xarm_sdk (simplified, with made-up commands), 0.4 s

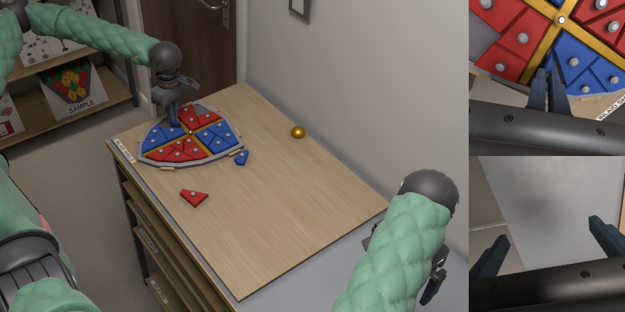R 622 -582 271, 0 0 -100, 0 100 0, 110. L 642 264 64, 0 0 -100, -96 -29 0, 6. Base. Camera 82 -834 1084, 42 58 -70, 81 -59 -1
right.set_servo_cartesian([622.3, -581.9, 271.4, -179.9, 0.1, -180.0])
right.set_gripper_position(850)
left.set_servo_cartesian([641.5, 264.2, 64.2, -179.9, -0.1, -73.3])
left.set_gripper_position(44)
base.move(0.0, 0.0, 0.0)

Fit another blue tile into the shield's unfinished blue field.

right.set_servo_cartesian([621.6, -581.5, 272.1, -179.9, 0.1, -180.0])
left.set_servo_cartesian([640.8, 265.3, 61.7, -179.9, 0.0, -73.8])
left.set_gripper_position(0)
